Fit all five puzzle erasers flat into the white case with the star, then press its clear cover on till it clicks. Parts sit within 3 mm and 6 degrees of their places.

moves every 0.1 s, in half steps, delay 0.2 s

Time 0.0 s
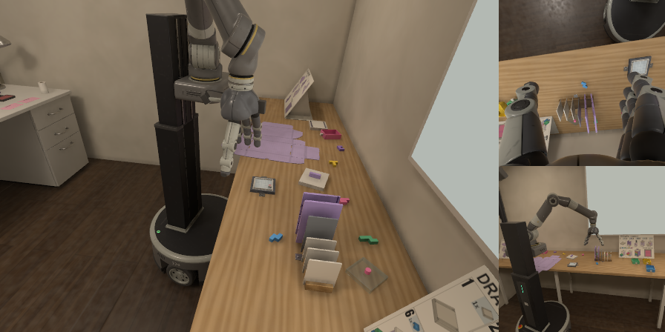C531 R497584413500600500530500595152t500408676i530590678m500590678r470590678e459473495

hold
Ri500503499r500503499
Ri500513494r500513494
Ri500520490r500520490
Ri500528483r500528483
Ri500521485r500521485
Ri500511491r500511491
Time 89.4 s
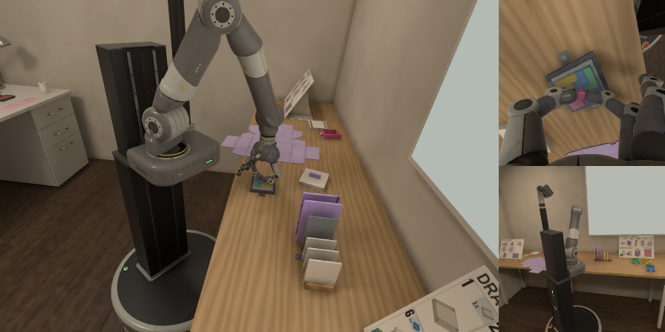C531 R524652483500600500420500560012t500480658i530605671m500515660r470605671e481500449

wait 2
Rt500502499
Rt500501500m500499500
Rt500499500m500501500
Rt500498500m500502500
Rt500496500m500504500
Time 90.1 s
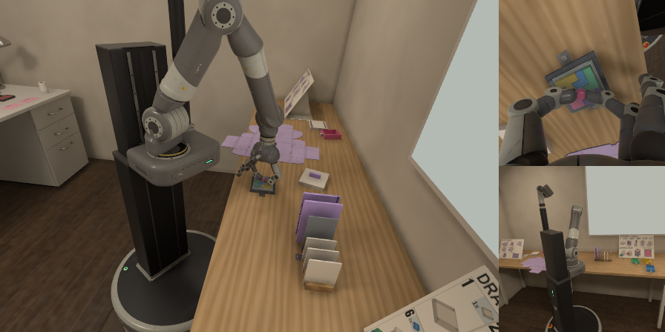C531 R524653483500600500420500560014t500479658i530605671m500516660r470605671e482501449

Rt500496500m500504500
Ri500503498m500505500r500503498
Rt500499500i500511493r500511493
Ri500515490r500513491
Ri500513490r500512491
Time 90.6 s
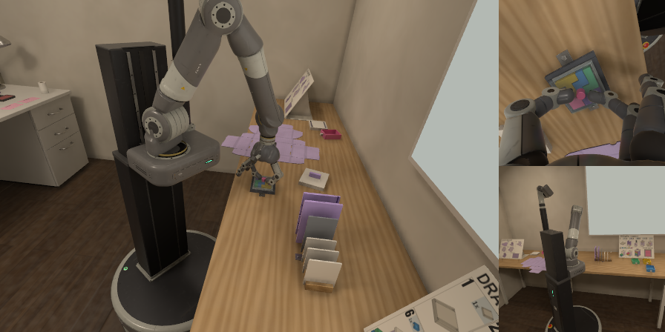C531 R524653483500600500420500560022t500475658i530607670m500521660r470607670e482501449

Ri500509493r500509493
Ri500505495r500506495
Ri500503497r500504497
Ri500502498
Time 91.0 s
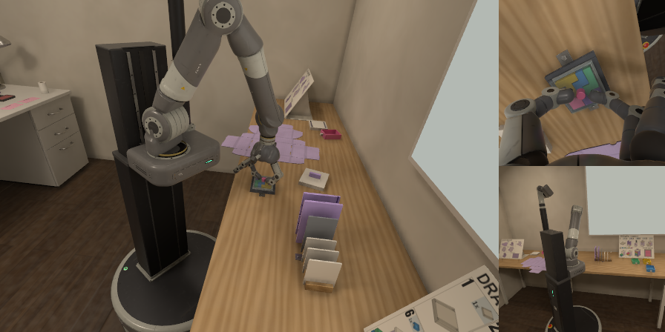C531 R524653483500600500420500560024t500475658i530622659m500522660r470622659e482501449

Rr500501499
Rt500496500m500504500
R500488500t500492500m500509500
R500470500m500508500
R499444502
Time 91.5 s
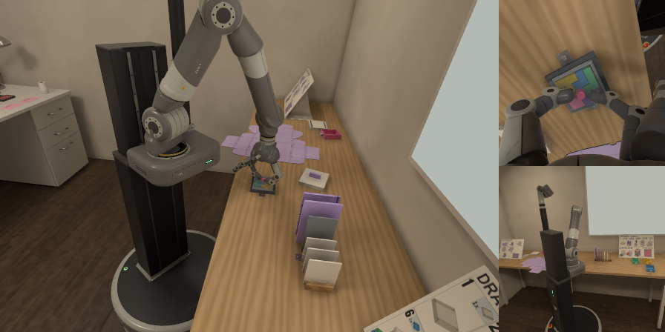C531 R524653483500600500420500560027t500474658i530624657m500524660r470624657e481500449

R498424499
R498412499
R500410500
R502420501
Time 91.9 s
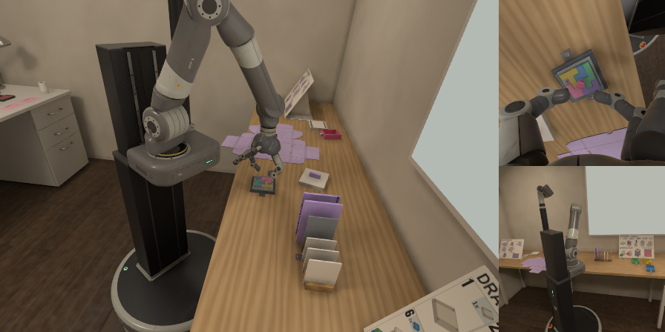C531 R524641483500600500420500560039t500468658i530625657m500530660r470624657e471495450

R500438500
R500458500
R500474500
R500486500
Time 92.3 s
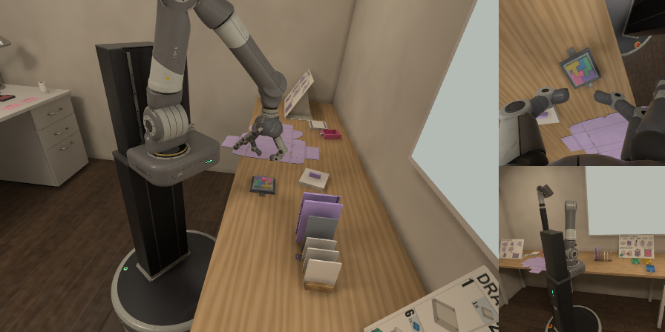C531 R524624483501600500420500560040t500467658i530625657m500531660r470624657e453490457

hold
hold
hold
hold
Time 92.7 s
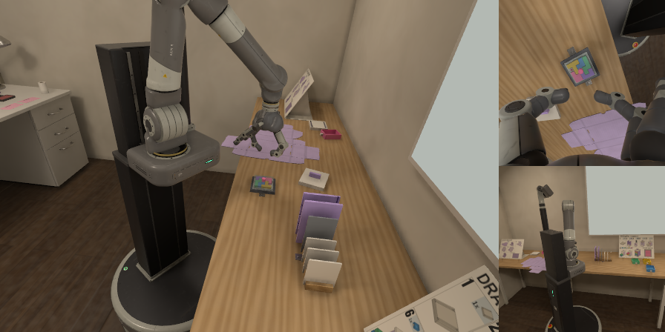C531 R524620483500600500420500560040t500467658i530625657m500531660r470624657e450489460

hold
hold
hold
hold
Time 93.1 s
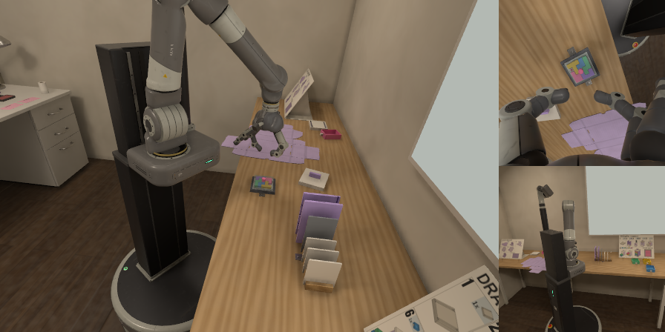C531 R524620483500600500420500560040t500467658i530625657m500531660r470624657e450489460

hold
hold
hold
hold
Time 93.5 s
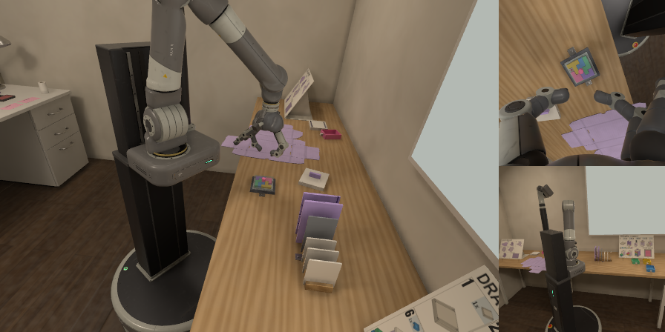C531 R524620483500600500420500560040t500467658i530625657m500531660r470624657e450489460

done
